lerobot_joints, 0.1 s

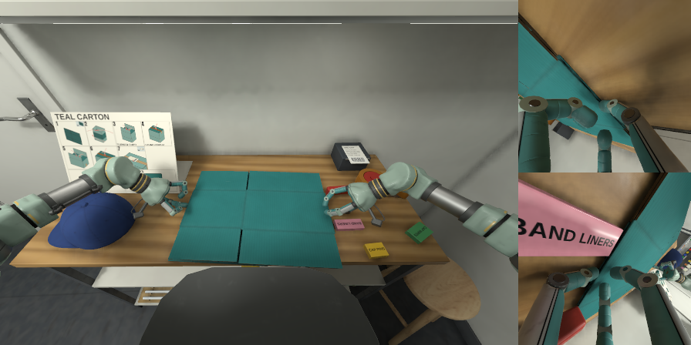R joints 51 59 -64 91 -87 73 87, 478 -244 825, 4 71 -71, 4 71 71, 20, tips 0 -18 146, 15 9 147, -15 9 147. L joints 57 58 -69 89 -96 73 82, 505 272 812, 9 -58 -81, 12 82 -56, 10, tips 0 -1 146, 17 -10 109, -17 -10 109. Torso joints 338. Base. Head 0 45. Camera 107 0 1375, 71 0 -71, 0 -100 0
{"right_j1.pos": 51.1, "right_j2.pos": 59.3, "right_j3.pos": -63.8, "right_j4.pos": 91.1, "right_j5.pos": -86.7, "right_j6.pos": 73.4, "right_j7.pos": 87.3, "right_grip.pos": 14, "right_thumb_x.pos": 0.0, "right_thumb_y.pos": -18.3, "right_thumb_z.pos": 146.3, "right_index_x.pos": 15.2, "right_index_y.pos": 8.9, "right_index_z.pos": 146.6, "right_middle_x.pos": -15.3, "right_middle_y.pos": 8.9, "right_middle_z.pos": 146.6, "left_j1.pos": 56.6, "left_j2.pos": 58.4, "left_j3.pos": -68.7, "left_j4.pos": 89.0, "left_j5.pos": -95.8, "left_j6.pos": 73.3, "left_j7.pos": 82.5, "left_grip.pos": 7, "left_thumb_x.pos": 0.0, "left_thumb_y.pos": -1.0, "left_thumb_z.pos": 146.1, "left_index_x.pos": 16.6, "left_index_y.pos": -9.5, "left_index_z.pos": 108.5, "left_middle_x.pos": -16.8, "left_middle_y.pos": -9.7, "left_middle_z.pos": 108.5, "t1.pos": 338.2, "forward.pos": 0.0, "left.pos": 0.0, "turn_left.pos": 0.0, "pan.pos": 0.0, "tilt.pos": 44.8}

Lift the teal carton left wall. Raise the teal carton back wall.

{"right_j1.pos": 51.9, "right_j2.pos": 58.4, "right_j3.pos": -63.9, "right_j4.pos": 93.0, "right_j5.pos": -87.9, "right_j6.pos": 72.7, "right_j7.pos": 90.8, "right_grip.pos": 14, "right_thumb_x.pos": 0.0, "right_thumb_y.pos": -18.7, "right_thumb_z.pos": 146.8, "right_index_x.pos": 15.5, "right_index_y.pos": 9.2, "right_index_z.pos": 146.7, "right_middle_x.pos": -15.5, "right_middle_y.pos": 9.2, "right_middle_z.pos": 146.7, "left_j1.pos": 56.4, "left_j2.pos": 58.3, "left_j3.pos": -68.8, "left_j4.pos": 88.9, "left_j5.pos": -95.8, "left_j6.pos": 73.2, "left_j7.pos": 82.4, "left_grip.pos": 8, "left_thumb_x.pos": 0.0, "left_thumb_y.pos": 2.3, "left_thumb_z.pos": 147.8, "left_index_x.pos": 16.1, "left_index_y.pos": -9.9, "left_index_z.pos": 108.8, "left_middle_x.pos": -16.6, "left_middle_y.pos": -9.7, "left_middle_z.pos": 108.9, "t1.pos": 338.1, "forward.pos": 0.0, "left.pos": -0.1, "turn_left.pos": 0.0, "pan.pos": 0.1, "tilt.pos": 44.8}
